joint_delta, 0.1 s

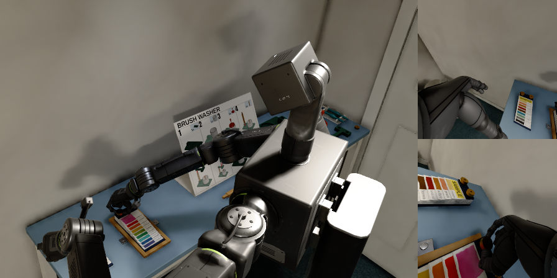R joints 55 15 -87 55 34 -36 49, 617 -55 42, 0 0 -100, 96 26 1, 9, tips 12 24 91, 17 54 93, 5 37 59, -8 35 52, -18 34 47. L joints 91 90 -99 129 -118 49 -85, 461 303 331, 17 -56 -81, -84 -51 18, 81, tips 12 11 103, 20 -89 104, 5 -90 106, -8 -34 55, -18 -33 50. Torso joints 863. Base. Camera -125 761 1157, 37 -72 -58, -86 -51 8

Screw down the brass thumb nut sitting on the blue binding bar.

R500498500498500500500492t506507497i500492497m500500499r500500500l500500499 L500500500499501499499500t500499500i500500500m500500500r500500500l500500500 B500500500
